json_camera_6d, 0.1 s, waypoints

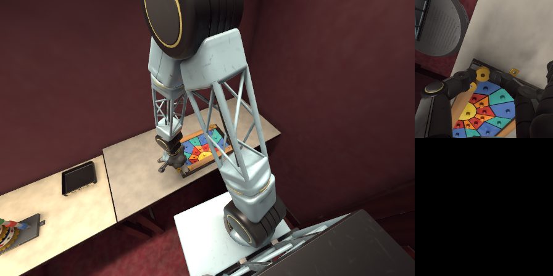R -156 166 853, -1 61 79, -81 -47 35, 22, tips 0 -26 175, 30 116 164, 0 19 177, -30 116 164. Base. Head -24 52. Camera 1705, 0 -62 -79
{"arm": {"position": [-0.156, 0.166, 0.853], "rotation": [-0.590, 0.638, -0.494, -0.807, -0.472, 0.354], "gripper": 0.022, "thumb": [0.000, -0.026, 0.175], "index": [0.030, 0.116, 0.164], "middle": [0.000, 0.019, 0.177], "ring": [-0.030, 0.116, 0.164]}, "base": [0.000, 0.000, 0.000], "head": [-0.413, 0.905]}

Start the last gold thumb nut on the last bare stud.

{"arm": {"position": [-0.110, 0.137, 0.856], "rotation": [-0.193, 0.771, -0.607, -0.981, -0.158, 0.110], "gripper": 0.008, "thumb": [0.000, -0.006, 0.169], "index": [0.030, 0.103, 0.173], "middle": [0.000, -0.007, 0.164], "ring": [-0.030, 0.103, 0.173]}, "base": [0.000, 0.000, -0.001], "head": [-0.417, 0.905]}
